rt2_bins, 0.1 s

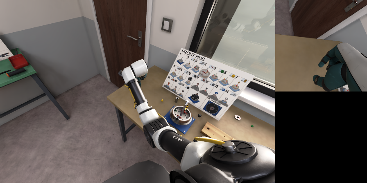R 594 -325 102, -6 -13 -99, 93 -37 -1, 11, tips 15 28 124, 15 65 125, 7 43 74, -10 40 66, -21 39 60. Base. Head -27 46. Camera 69 -40 653, 61 -31 -73, -45 -89 0

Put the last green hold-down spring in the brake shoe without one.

0 127 127 128 127 129 126 224 128 128 128 128 128 128 128 128 128 128 128 128 128 128 128 128 128 128 128 128
